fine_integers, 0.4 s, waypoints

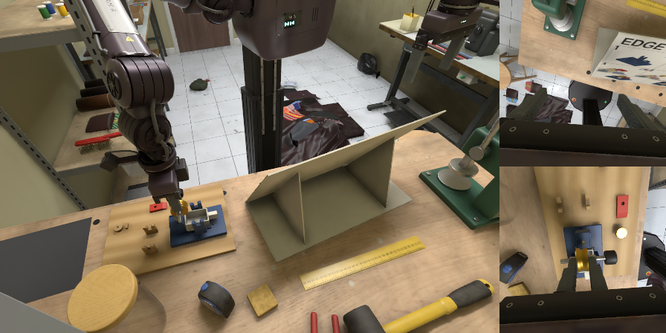R 402 -497 1012, -1 -1 -100, -98 21 1, 18. L 463 129 1184, 0 0 -100, 0 -100 0, 110. Base. Camera 799 -479 1466, -65 28 -71, 44 89 -6
40250,-49668,101199,19625,-24413,12,1759,46326,12900,118445,-31397,-8,38,11000,0,0,0

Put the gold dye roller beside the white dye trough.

40599,-46344,99616,19661,-24436,-13,0,46297,12896,118444,-31406,-3,40,11000,-8,16,3
